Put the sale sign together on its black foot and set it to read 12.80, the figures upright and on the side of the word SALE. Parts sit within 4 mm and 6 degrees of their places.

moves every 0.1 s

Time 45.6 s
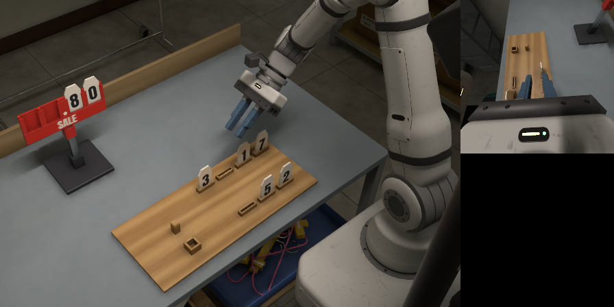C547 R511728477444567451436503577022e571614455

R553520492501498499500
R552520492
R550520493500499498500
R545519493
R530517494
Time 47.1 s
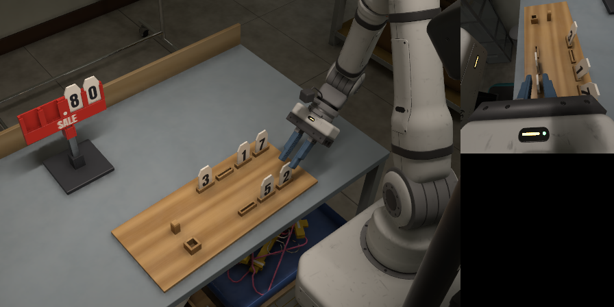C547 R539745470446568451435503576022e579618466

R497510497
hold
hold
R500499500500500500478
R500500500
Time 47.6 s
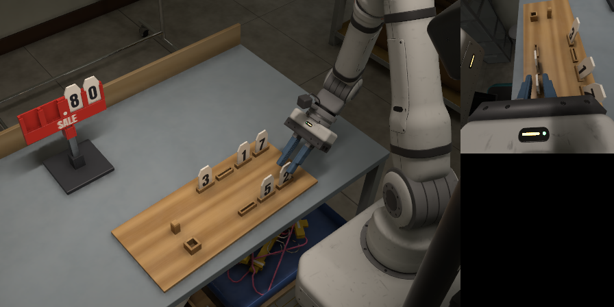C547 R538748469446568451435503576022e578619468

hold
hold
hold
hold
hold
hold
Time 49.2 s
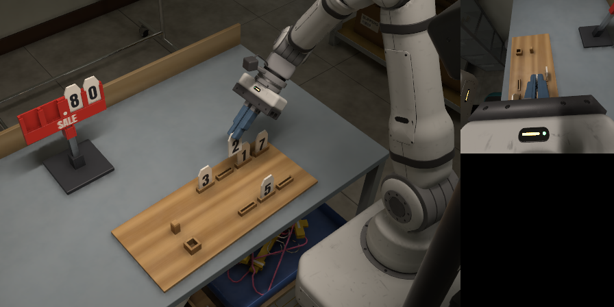C547 R505724472446568451435503576003e571612450

R442482505
R443482505499501501500
R443481505
R443481506
R442481506
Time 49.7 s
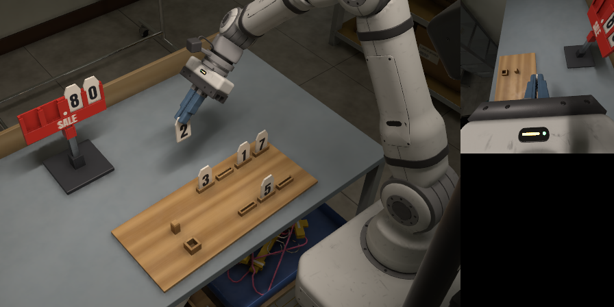C547 R476714474446568451435503576003e561615450

R443481505500502501500
R443481505
R443481506
R442482506
R442482506
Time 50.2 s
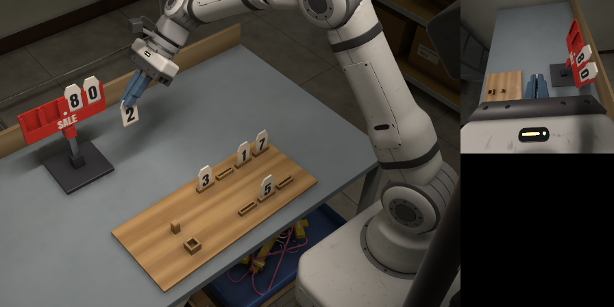C547 R448705477445568452436503577003e547622452

R443481505500501501500
R443481506
R443482506
R443482506500501501500
R446483505
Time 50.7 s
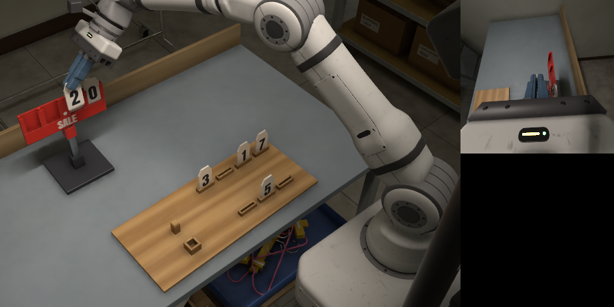C547 R419696479445568452437503578003e531637457

R452485505
R466494504500501501500
R481503503
R493505501
hold
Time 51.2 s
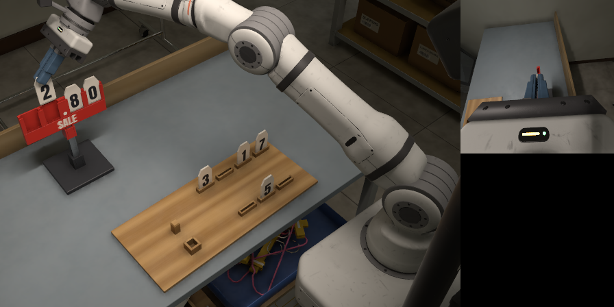C547 R407694481443568453438502578003e520651460

hold
hold
hold
R500501501
R500503501
R500505501
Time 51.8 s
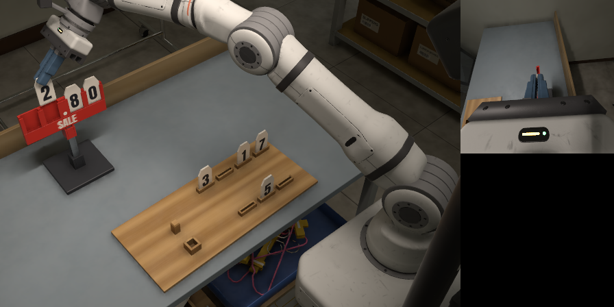C547 R407695481443568453438502578003e520652460

R500505500
R500505500
R500505500
R500506500
R500505500
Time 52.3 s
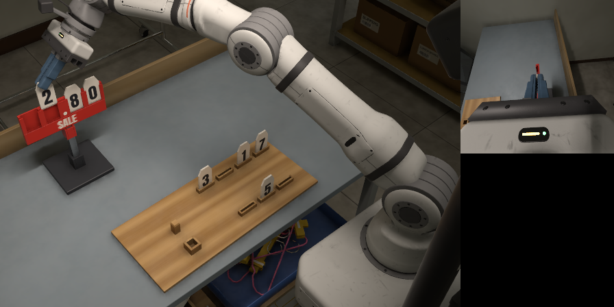C547 R407698481443568453438502578003e520652460

hold
hold
hold
R500504499
R500510499
R500516499
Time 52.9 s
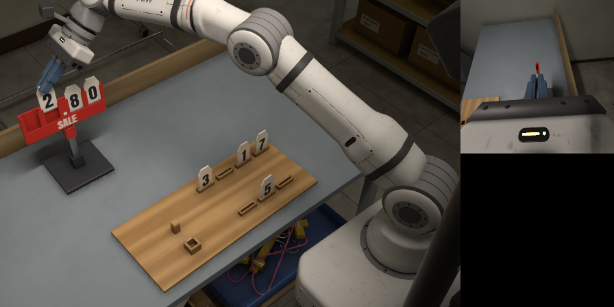C547 R407701481443568453438502578003e519652460

R500519500
R500518500
R500514500501500500519
R500507500
R501503500500500500500
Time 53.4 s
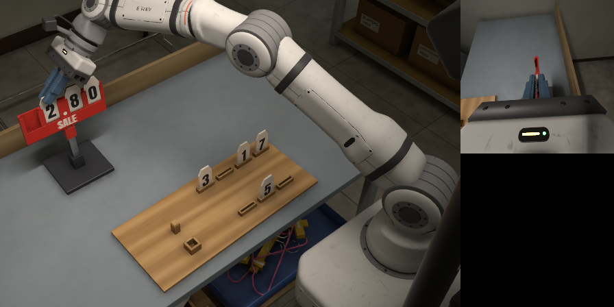C547 R406708481443568453438501578012e519653460

hold
R500500500
hold
hold
hold
R503491502
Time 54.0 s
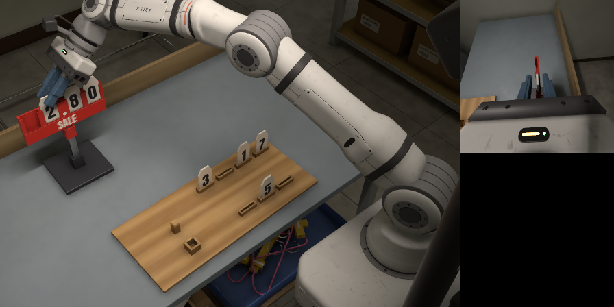C547 R406708481443568453438502578022e519653460

R507482504
R516473507
R526473508
R539487507
R549506504
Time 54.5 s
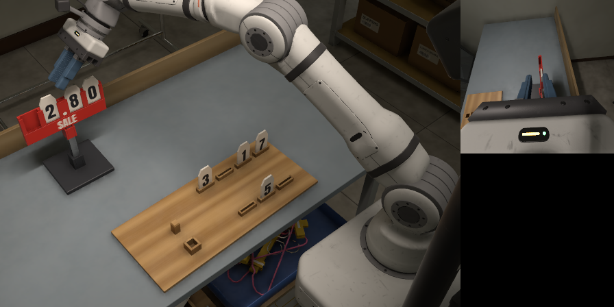C547 R416698484443568453438502578022e527643460

R555519503500499500500
R556523503
R556524503
R557524503
R556524503499499499500
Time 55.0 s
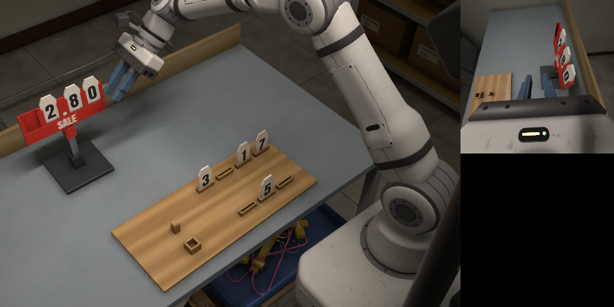C547 R444709485443567453437501578022e542628458

R556524503
R556524503
R556523503500499500500
R556523503
R556524504500498499500
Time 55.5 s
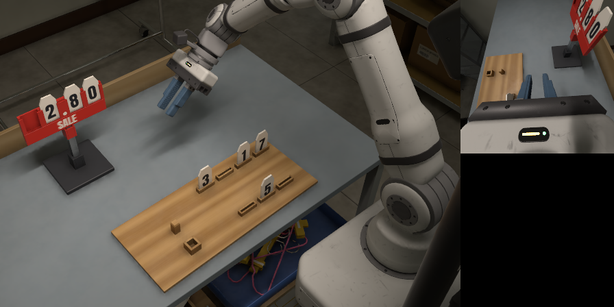C547 R473721486443566451437502577022e554622460

R556524504
R556524503
R556524503
R555524504500499500500
R554524504
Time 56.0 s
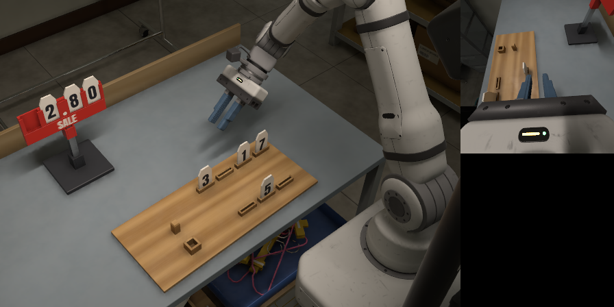C547 R501732488444566451435502576022e564621465

R549523503
R534520501
R517516499
R505510499
hold
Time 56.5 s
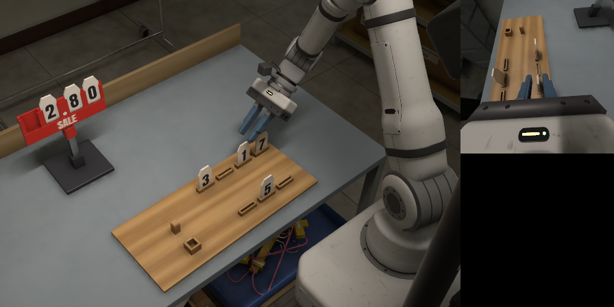C547 R516741488444566450435502576022e569623471

hold
R500500500
hold
R499503499
R497509497
R495515496
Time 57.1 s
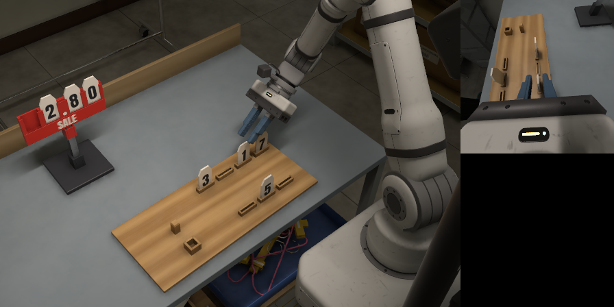C547 R515743487444566450435502576022e568624471

R494517496499500500500
R496513497
R498506498
hold
hold
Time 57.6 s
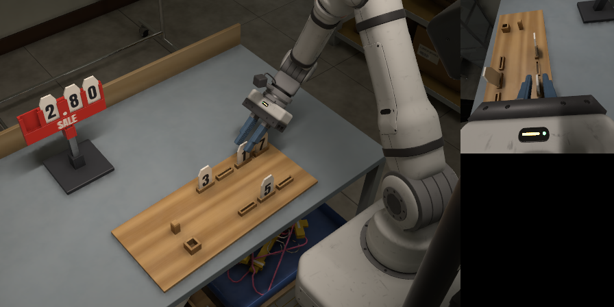C547 R514748486444566449435503576022e566627474

R500500500500500500478
hold
hold
hold
hold
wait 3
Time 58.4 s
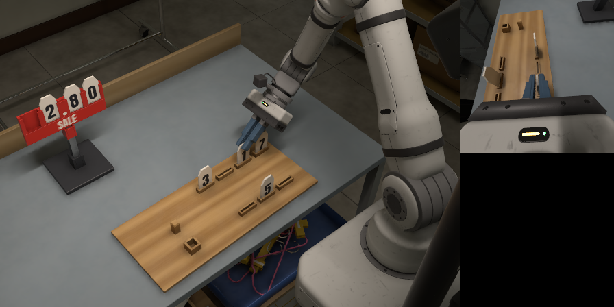C547 R514748486444566449435503576004e566627474

hold
hold
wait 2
R500492500
R499482499
R493468498
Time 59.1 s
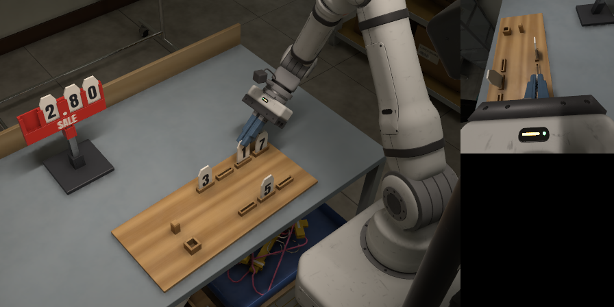C547 R513743486444566449435503576003e566625472

R484459497
R469460497
R457468495
R450475494
R448477494
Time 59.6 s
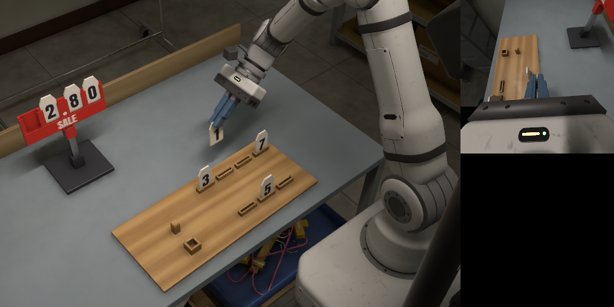C547 R495727484445566449435503576003e564619461

R448476494500501501500
R448477494
R448477494
R448477494500501501500
R448477494
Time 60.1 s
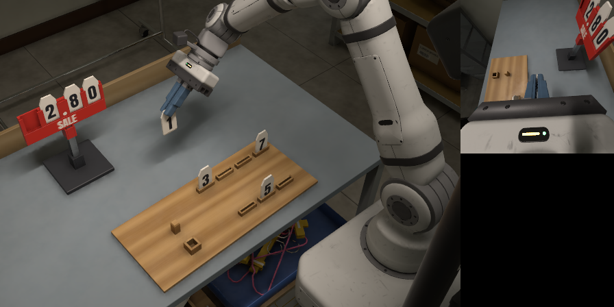C547 R468715481444566450435503576003e555620456

R448477494
R448477494500501500500
R448477494
R448477494500501501500
R448477494500501501500
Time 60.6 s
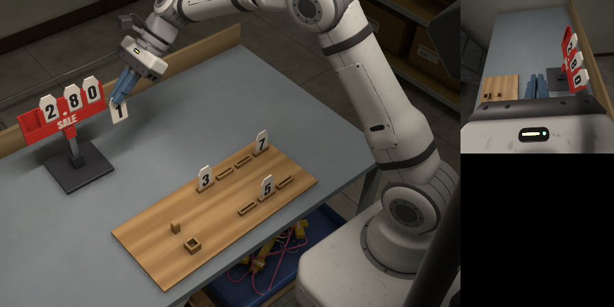C547 R442704478444567451436503577003e544626455

R448477494
R448476494500501501500
R448477494
R448477494500501501500
R447477494
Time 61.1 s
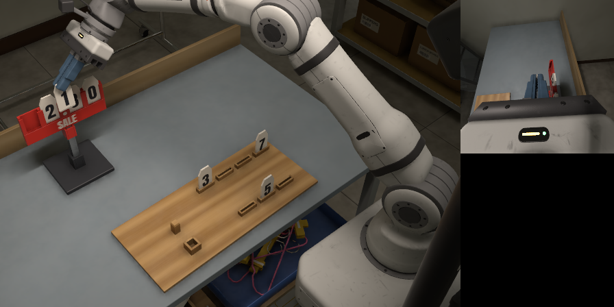C547 R415693475443567451437503577003e529637455

R449479494500501501500
R456490495
R464502496
R478513498
R490516500
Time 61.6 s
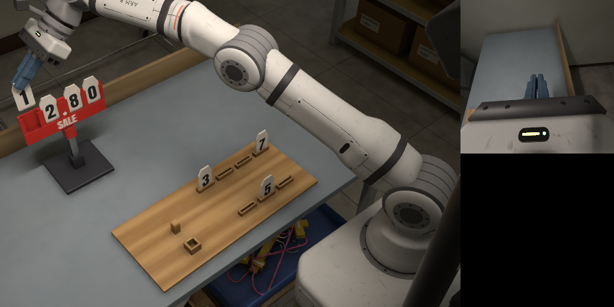C547 R397693473443566452437502578003e514659457

R498511501
hold
R500501500
hold
hold
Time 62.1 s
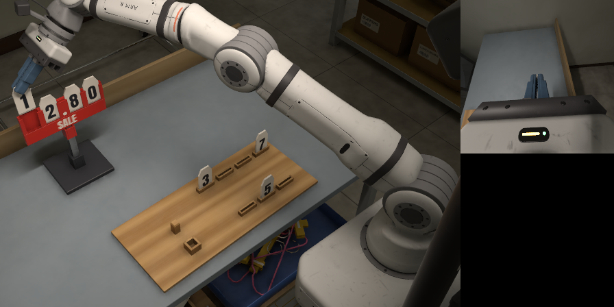C547 R397694473442566452438502578003e513660458

R500501500
R500503500501501500500
R500505500
R501504499501500500500
R500506500
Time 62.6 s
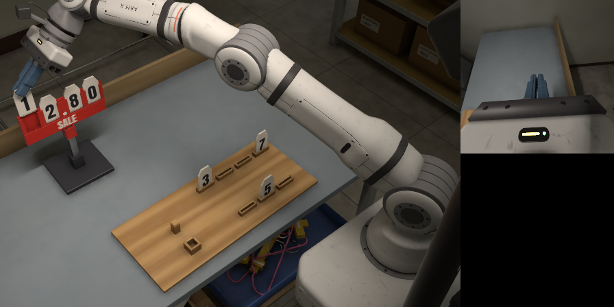C547 R397696473442567453438501578003e514659457

R500506500
R500506500
R501504500
hold
hold
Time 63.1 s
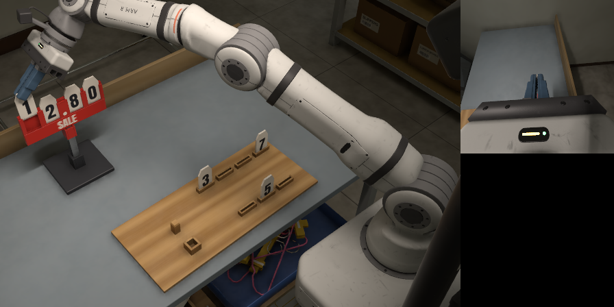C547 R397699473442567453438501578003e514659457

hold
R500505500
R500511500
R500517500
R500518500
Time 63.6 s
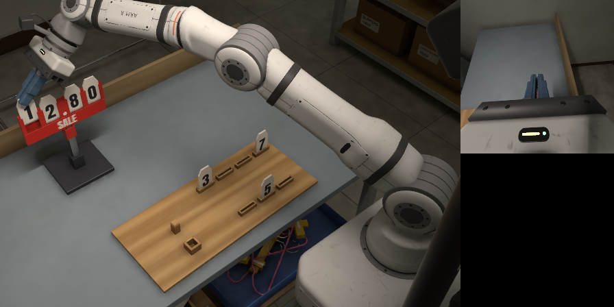C547 R397703473442567453438501578003e514659457

R500517500
R500514500500500500519
R500508500
hold
hold
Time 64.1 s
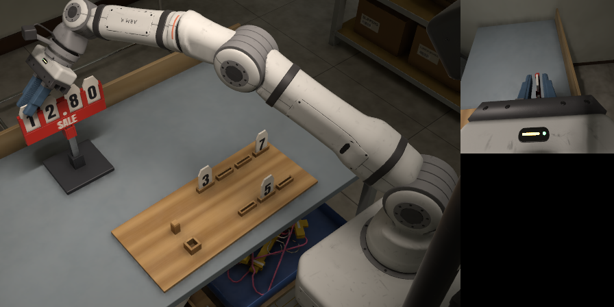C547 R397708473442567453438501578022e513660457

hold
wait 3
R502494501
R505486502500500500540
R511473504500500500540
R518465504500500500540
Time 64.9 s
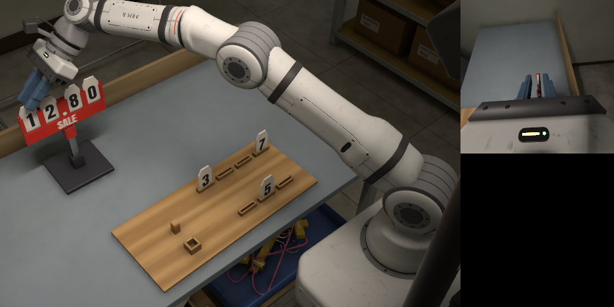C547 R399703474442567453438502578027e515657457

R529466499500500500540
R539474491500500500540
R546482485500500500540
R548487484500500500536
R547491484
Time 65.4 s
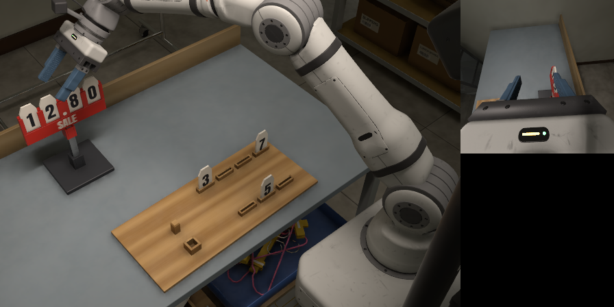C547 R418691470442566453438501579072e532633451

R544492484
R534494487500499499500
R522496492
R510499497
R503499499
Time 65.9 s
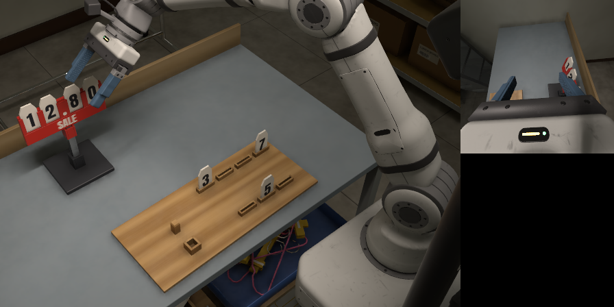C547 R433688465442566453438501578090e544622446

hold
hold
hold
hold
hold
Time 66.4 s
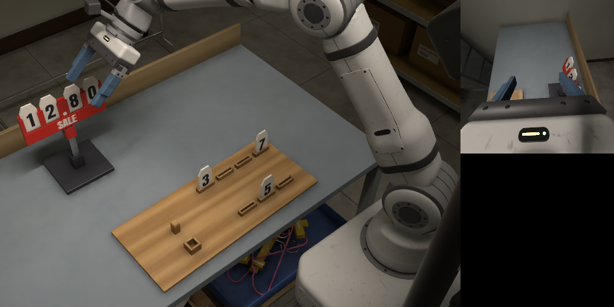C547 R433688465442567453438502578090e544622446

hold
hold
hold
hold
hold
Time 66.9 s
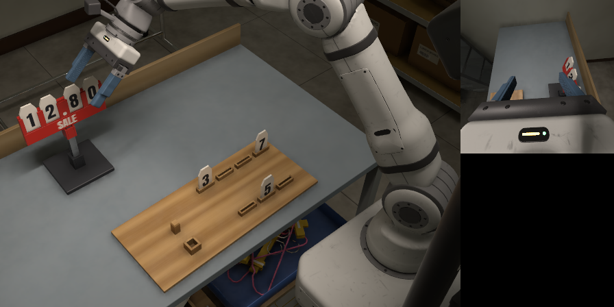C547 R433688465442567453438502578090e544622446

done
